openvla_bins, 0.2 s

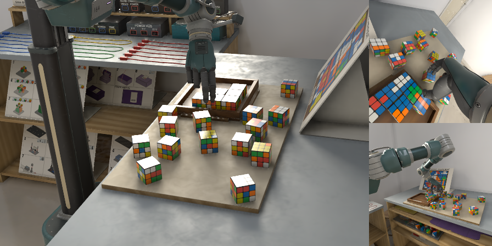R 65 -81 1377, 7 89 46, -2 46 -89, 51, tips 15 14 124, 24 80 126, 7 80 125, -10 40 66, -21 39 60. Base. Camera 657, -6 -89 -46

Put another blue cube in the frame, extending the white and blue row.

118 141 111 126 107 117 135 128 128 128 128 128 128 128 128 128 128 128 128 128 128 128 128 128 128
